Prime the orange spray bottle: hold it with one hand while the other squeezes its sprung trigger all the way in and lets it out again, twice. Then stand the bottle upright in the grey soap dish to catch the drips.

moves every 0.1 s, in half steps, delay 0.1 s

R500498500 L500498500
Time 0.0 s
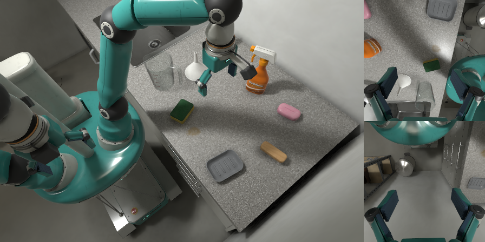C560 R423612292500600500581500559096e357583290 L512623347500600500419500441096e449587373

L510500512497496497500
L528504532493492491500
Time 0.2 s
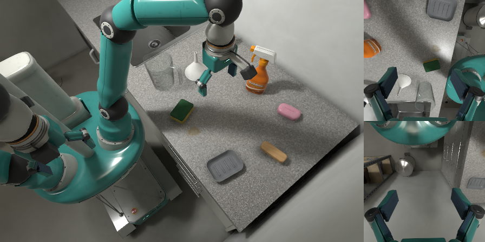C560 R423612291500600500581500559096e357583290 L513623348501600499420500440096e448587373

R499498502 L546510554488488487500
L559512570485484484500
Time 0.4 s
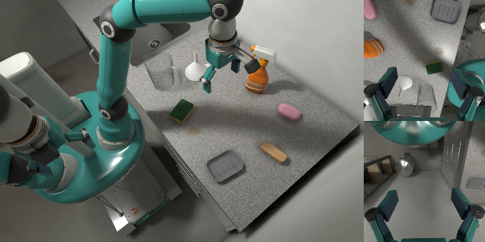C560 R423612291500600500581500559096e357583290 L518624354506600495423501437096e448587375

L567512577483482478500
L569514578483482476500
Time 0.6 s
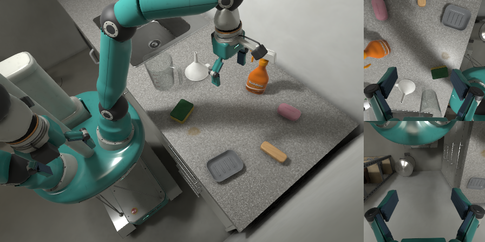C560 R423612292500600500581500559096e357583290 L523625360511599490426501433096e448587375

L571514578483482478500
L573514579483480478500
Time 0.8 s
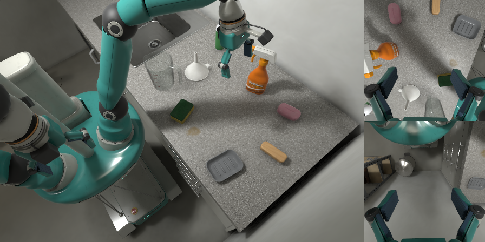C560 R423612292500600500581500559096e357583290 L531627368520597484431503428096e449588377

L572514581483480478500
L570514580483480476500
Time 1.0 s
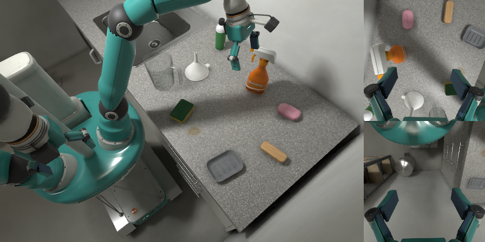C560 R423612292500600500581500559096e357583290 L541630380531593478438502421096e454590379

L564512574483482478500
L559510565486484482500
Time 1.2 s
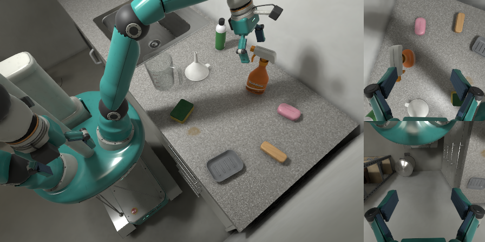C560 R423612292500600500581500559096e357583290 L548631388540588474444501417096e457593382

L550510553489486485500
L537508542490490486500
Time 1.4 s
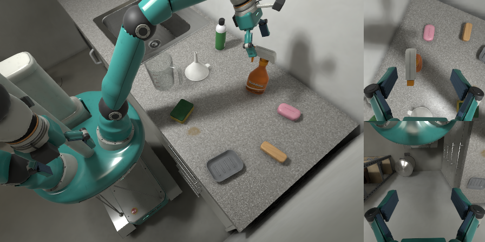C560 R423612292500600500581500559096e357583290 L553632393544585473448500415096e459595383

L522502526495494492500
L509498510
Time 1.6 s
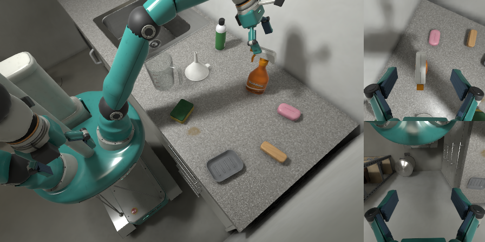C560 R423612292500600500581500559096e357583290 L556633397549582472450500413096e462597386

hold
L500498500
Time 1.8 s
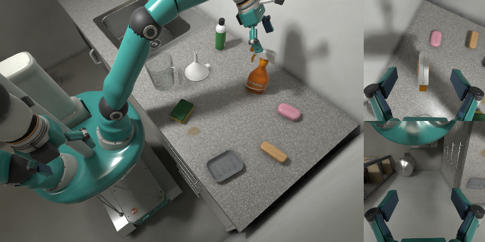C560 R423612292500600500581500559096e357583290 L557633397550582472451500413096e463598386

L499498502501500498488
L503508499
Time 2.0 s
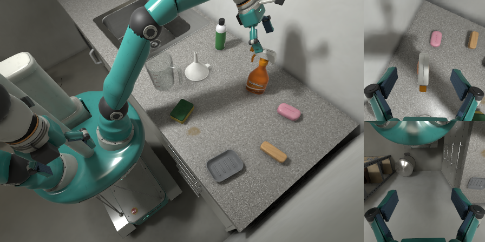C560 R423612292500600500581500559096e357583290 L557633397550582472451500413096e463598386

L507524494500500500474
L512536492
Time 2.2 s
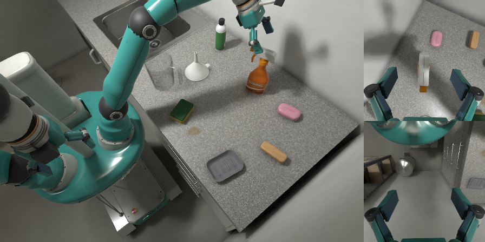C560 R423612292500600500581500559096e357583290 L558636397550582472451500413090e463598386

L514540492500500500465
L511534494
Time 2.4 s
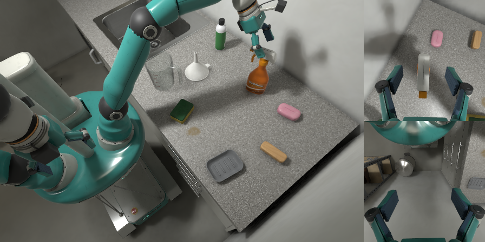C560 R423612292500600500581500559096e357583290 L559641396550582472451500413065e463598386

L508526497
L505516498
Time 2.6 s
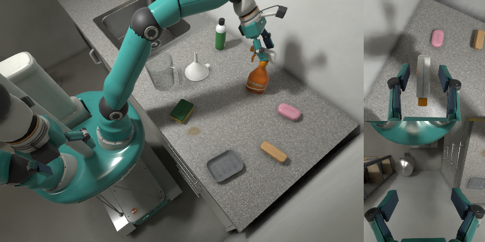C560 R423612292500600500581500559096e357583290 L560643396550582472451500413055e464598386

hold
hold
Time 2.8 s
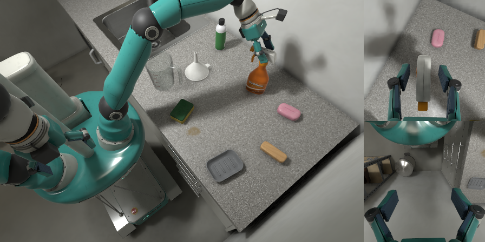C560 R423612292500600500581500559096e357583290 L561645395550582472451500413055e464599386

L499496502500500500460
L499496502500500500460
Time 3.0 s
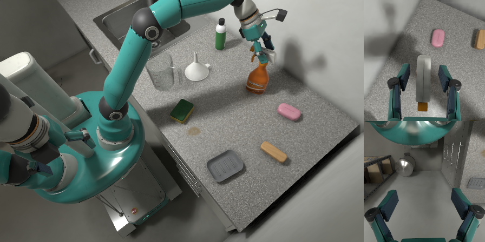C560 R423612292500600500581500559096e357583290 L560645395550582472451500413055e464599386

L500498500500500500460
L500498500500500500460
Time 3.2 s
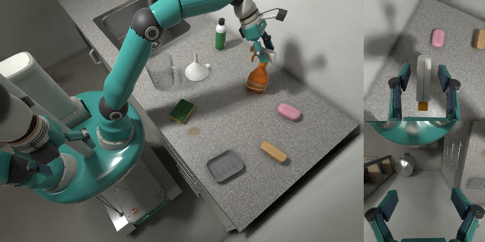C560 R423612292500600500581500559096e357583290 L560645395550582472451500413044e464599386

L498498499500500500460
L498498499500500500469
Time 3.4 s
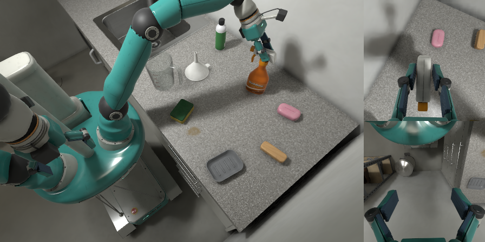C560 R423612292500600500581500559096e357583290 L560645395550582472451500413023e464599386

hold
hold
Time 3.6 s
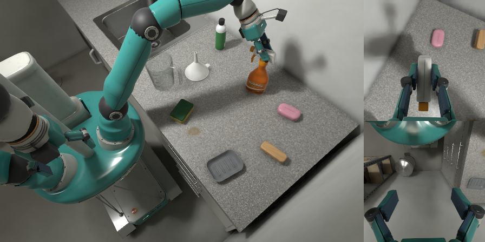C560 R423612292500600500581500559096e357583290 L560645395550582472451501413023e464599386

hold
hold
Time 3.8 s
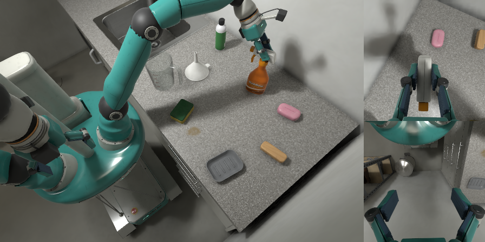C560 R423612292500600500581500559096e357583290 L560645395550582472451501413023e464599386

hold
hold
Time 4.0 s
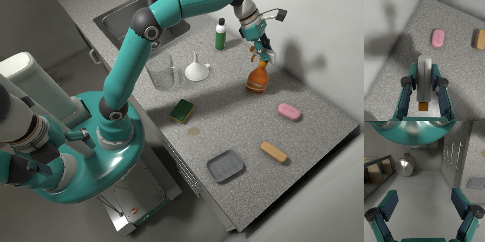C560 R423612292500600500581500559096e357583290 L560645395550582472451501413023e464599386

hold
L499498502
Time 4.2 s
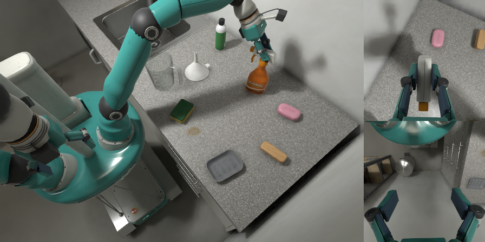C560 R423612292500600500581500559096e357583290 L560645395550582472451501413023e464599386

hold
L500496500
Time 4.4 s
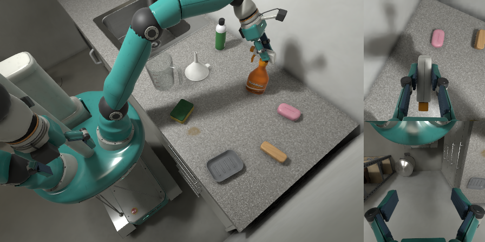C560 R423612292500600500581500559096e357583290 L560645395550582472451500413023e464599386

hold
R500498500500500500496
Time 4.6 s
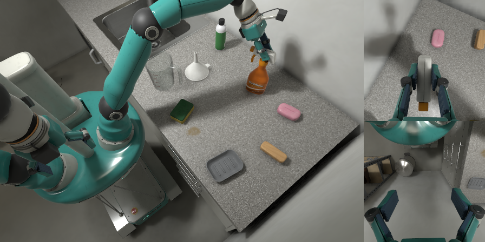C560 R423612292500600500581500559096e357583290 L561645395550582472451500413023e464599386

R504500501506502500500 L498482499
R510506502514506503500 L498462499
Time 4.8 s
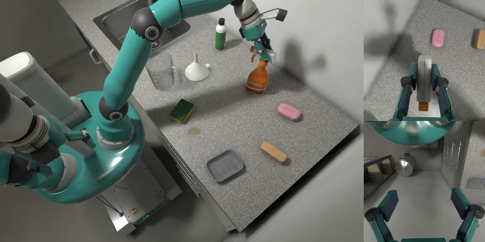C560 R423612292500600501581500559094e358583290 L560645395550582472451500413023e464599386

R516514502520510503500 L490438492
R522518504526514504500 L476424478501496498500
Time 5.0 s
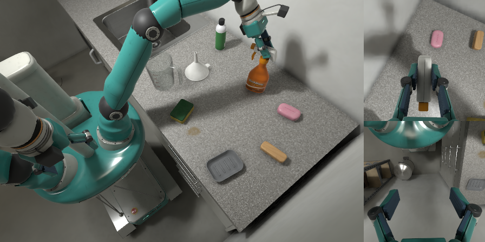C560 R425613292498600507582497556092e359584289 L560640395549582472451500413023e464599386

R524520505530514505500 L456434459
R525520503533514504500 L437462442499496497500
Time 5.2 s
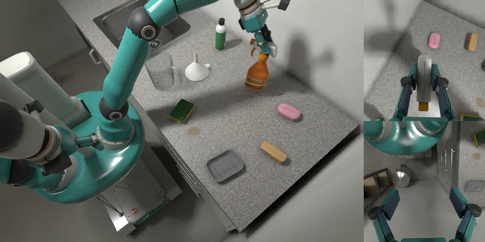C560 R428616293497598518586493551092e361585287 L557632392550582473452501412023e462597385

R526520504533516504500 L426486431498496499500
R526520506533516504500 L422492430499496502500
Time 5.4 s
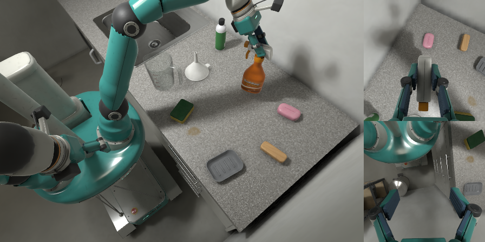C560 R431618293497595530588488545092e364586285 L550630385552581474454501411023e453591381

R526520506533514504500 L424494430499496504500
R526520504533514504500 L424494430499496502500
